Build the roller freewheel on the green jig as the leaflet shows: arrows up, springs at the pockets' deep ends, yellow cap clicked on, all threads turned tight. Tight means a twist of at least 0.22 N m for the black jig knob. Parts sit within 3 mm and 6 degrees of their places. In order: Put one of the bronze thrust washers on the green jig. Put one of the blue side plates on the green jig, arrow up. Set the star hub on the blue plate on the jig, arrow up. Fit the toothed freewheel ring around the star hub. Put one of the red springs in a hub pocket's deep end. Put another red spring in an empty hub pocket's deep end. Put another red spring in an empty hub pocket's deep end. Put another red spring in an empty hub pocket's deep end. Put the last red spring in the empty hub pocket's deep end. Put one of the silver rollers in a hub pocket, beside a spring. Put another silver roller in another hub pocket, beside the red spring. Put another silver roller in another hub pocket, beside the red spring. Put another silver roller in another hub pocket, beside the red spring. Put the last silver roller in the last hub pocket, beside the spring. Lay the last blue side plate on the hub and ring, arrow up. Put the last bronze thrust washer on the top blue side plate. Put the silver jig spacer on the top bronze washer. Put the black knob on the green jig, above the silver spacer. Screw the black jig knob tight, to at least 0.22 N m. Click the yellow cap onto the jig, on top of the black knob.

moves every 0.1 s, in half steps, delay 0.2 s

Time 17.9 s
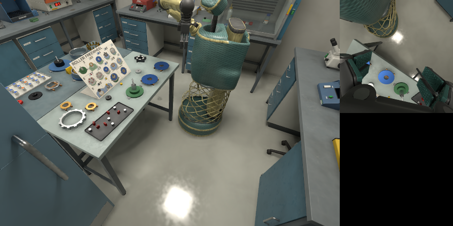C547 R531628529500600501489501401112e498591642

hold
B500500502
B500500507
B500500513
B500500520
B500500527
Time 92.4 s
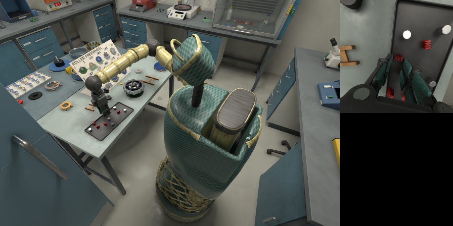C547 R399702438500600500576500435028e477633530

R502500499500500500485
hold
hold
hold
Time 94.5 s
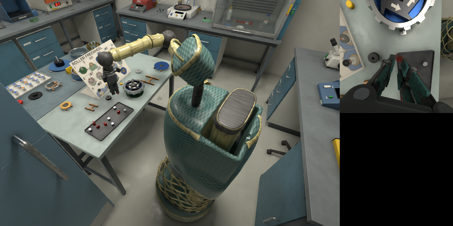C547 R413681471499600500558500419017e504626547

R531502572502512499500e561510530
R525502555502508499500e547510523
R517504539500506500500
R507510519
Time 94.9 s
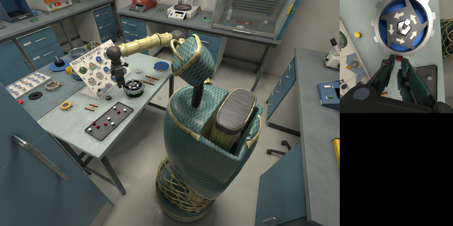C547 R421682489500600500550500414017e520629556

R501514504
R499512498502500499500
hold
hold
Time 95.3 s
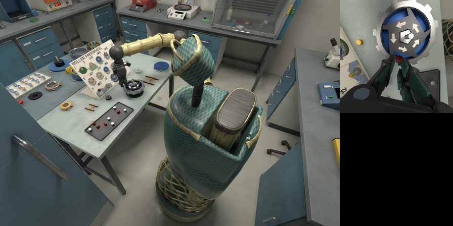C547 R423684492500600500549500413017e524630558

R500498500
R500500500
R501506502
R500514504
R500520506
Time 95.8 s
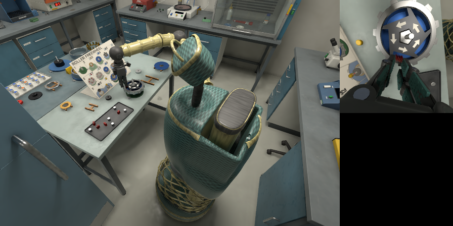C547 R423685492500600500549500413017e524630558

R500522506e502516506
R500518506
R498512507
hold
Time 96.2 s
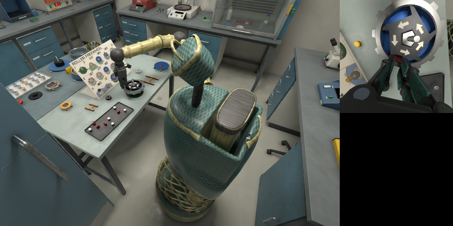C547 R423689494500600500549500413017e525633559

hold
hold
R500500500500500500510
R500500500500500500508
hold
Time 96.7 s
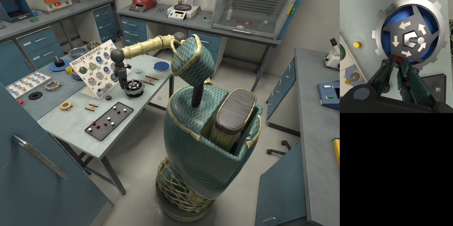C547 R423690495500600500549500413017e525633559

hold
R499492498
R499482498
R500478489500496500500
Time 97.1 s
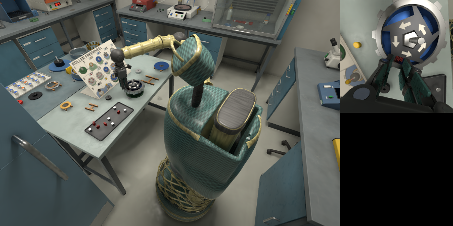C547 R423690495500600500548500413025e525633559

R498482473500488500500
R494490451500480500497e470496488
R492494428500474500500e457494482
R493498413500470500500e446494476
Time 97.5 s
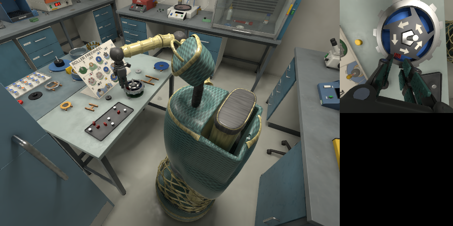C547 R423686492500600500552500415025e524631558

R493500402500468500500e437492468
R492502398500466500500e433494465
R490504399500466500500e433494463
R492506398500466500500e431496460
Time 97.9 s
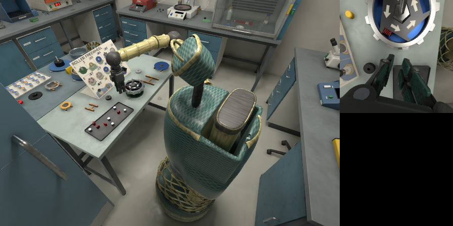C547 R421686474500600500569500428022e513629553

R492508400500466500500e431498458
R492514407500466500500e436504460
R492520417498468501500e440510461
R493524432498472501500e451512467
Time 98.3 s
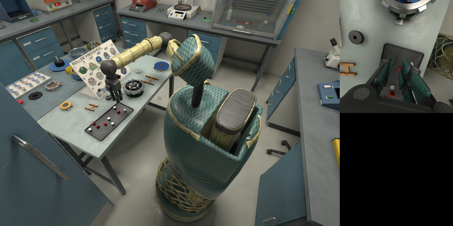C547 R419687452500600501586500448022e497628544

R494526449498478501500e460516474
R498528467500484500500
R499524485500490500500
R500516496498494501500
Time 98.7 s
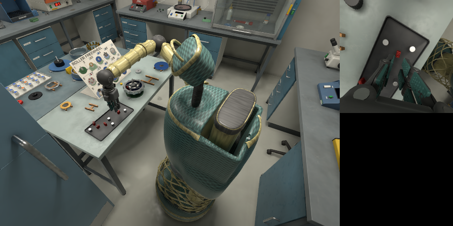C547 R418692437500600500595500467022e486630537

R499506498
R500502500500500500500
hold
hold
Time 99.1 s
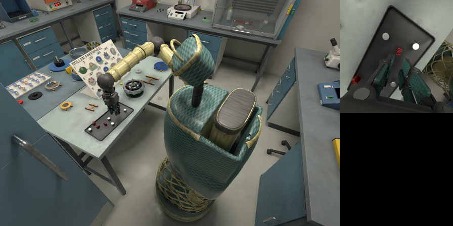C547 R418696435500600500596500473022e484632536

R502512510500504500500
R503526518500506500500e508520514
R502530516
R502526510500502500500
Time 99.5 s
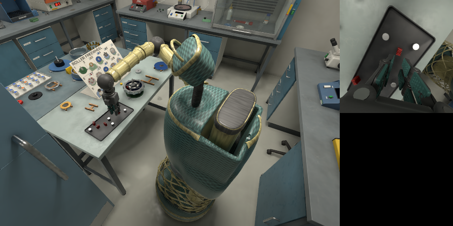C547 R418697436500600500596500472022e485632536

R501516502
hold
hold
R500500500500500500486
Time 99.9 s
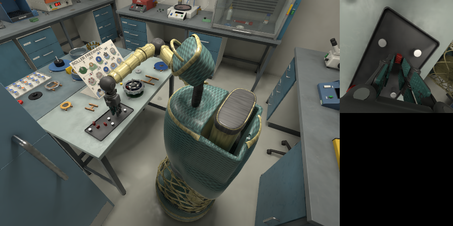C547 R418702438500600500595500470022e485636538

hold
hold
hold
hold
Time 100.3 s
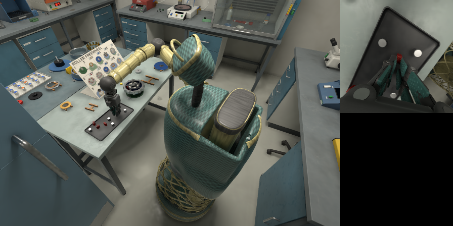C547 R418702438500600500595500470011e485636538

R499498498500500500496
hold
hold
hold
R500482500
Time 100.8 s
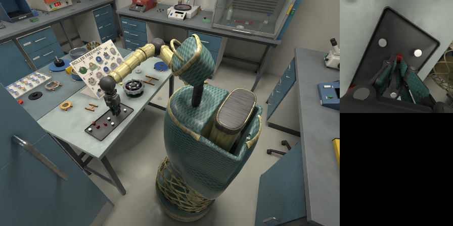C547 R418702438500600500595500470011e485636538

R503462503e509484501
R513442517500498500500e523478510
R522434536500494500500e543474522
R534440556500492500500e561480537
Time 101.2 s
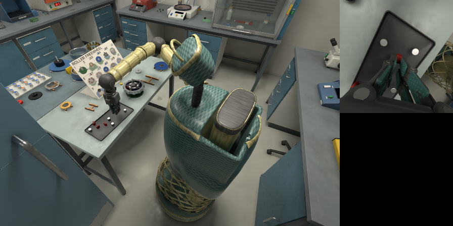C547 R419697439500600500595500470011e486634538

R544454571502492499500e573490547
R549464580500494500500e583496550
R551472583499494498500e587504550
R553478585501492497500e589508548
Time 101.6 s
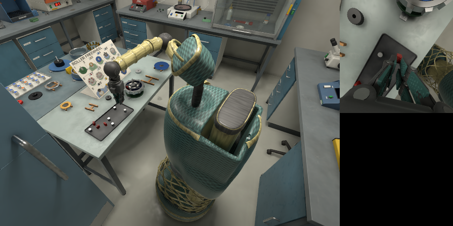C547 R426685452499600500597501475011e499630546

R553482585501492497500e590512545
R552484587502492499500e593516542
R552488587502492499500e593518537
R551494583502494499500e592520534
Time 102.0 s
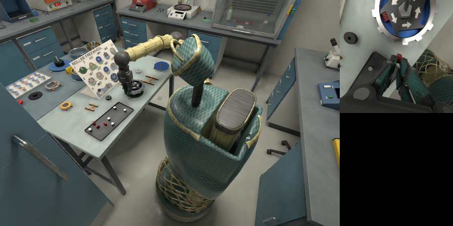C547 R438680470500600499598500480011e519631556

R549500578502494499500e586524529
R539512564501494497500e571526524
R528522545499494498500e551522515
R512526521e524518508
